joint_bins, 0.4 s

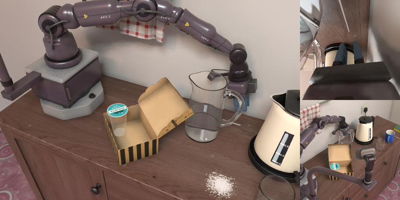R joints -17 73 -7 45 2 47 20, 607 132 888, 28 -2 -96, 9 100 0, 20. Camera 623 -595 1442, -34 70 -63, 90 43 0

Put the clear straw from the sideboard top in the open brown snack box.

128 146 128 122 128 116 130 54
